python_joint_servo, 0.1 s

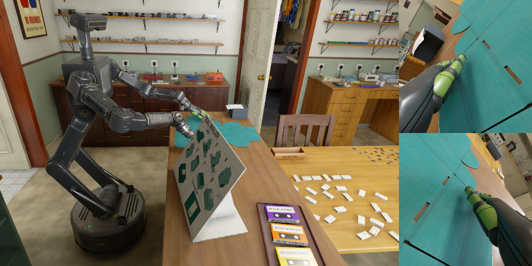R joints 66 44 -83 84 31 -58 57, 616 -281 862, 8 -19 -98, 99 -5 9, 28, tips 56 104 74, 26 141 100, 4 153 102, -18 145 97, -40 120 89. L joints 51 18 -55 74 14 -69 41, 636 126 859, 9 17 -98, -99 6 -8, 29, tips 56 -104 74, 25 -143 98, 4 -153 102, -17 -144 98, -39 -121 88. Torso joints 456. Base. Camera 503 -1401 1538, 9 89 -44, 100 -9 3
right.servo_j([1.144, 0.763, -1.455, 1.457, 0.541, -1.006, 0.998])
right.gripper.move(0.028)
right.move_thumb(0.056, 0.104, 0.074)
right.move_index(0.026, 0.141, 0.100)
right.move_middle(0.004, 0.153, 0.102)
right.move_ring(-0.018, 0.145, 0.097)
right.move_little(-0.040, 0.120, 0.089)
left.servo_j([0.886, 0.312, -0.968, 1.294, 0.251, -1.209, 0.713])
left.gripper.move(0.029)
left.move_thumb(0.056, -0.104, 0.074)
left.move_index(0.025, -0.143, 0.098)
left.move_middle(0.004, -0.153, 0.102)
left.move_ring(-0.017, -0.144, 0.098)
left.move_little(-0.039, -0.121, 0.088)
torso.move(0.456)
base.move(0.000, 0.000, 0.000)

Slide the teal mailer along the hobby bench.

right.servo_j([1.133, 0.832, -1.481, 1.603, 0.506, -1.048, 1.065])
right.move_index(0.027, 0.143, 0.097)
right.move_ring(-0.017, 0.144, 0.098)
right.move_little(-0.040, 0.122, 0.085)
left.servo_j([0.819, 0.379, -0.970, 1.472, 0.224, -1.292, 0.768])
left.move_thumb(0.055, -0.104, 0.074)
left.move_index(0.027, -0.144, 0.096)
left.move_middle(0.004, -0.152, 0.103)
left.move_little(-0.040, -0.123, 0.085)
